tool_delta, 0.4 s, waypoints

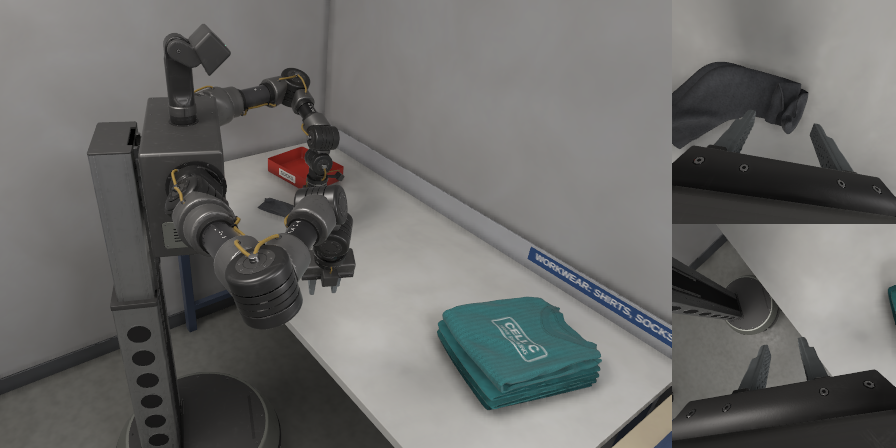R 14 775 955, -7 94 34, 98 0 18, 39. L -17 962 1572, -2 100 3, 29 3 -96, 77. Base. Camera 1046, 3 53 84, 100 -6 0

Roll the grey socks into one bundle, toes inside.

R500500500 L502506571504501499505 B500500500
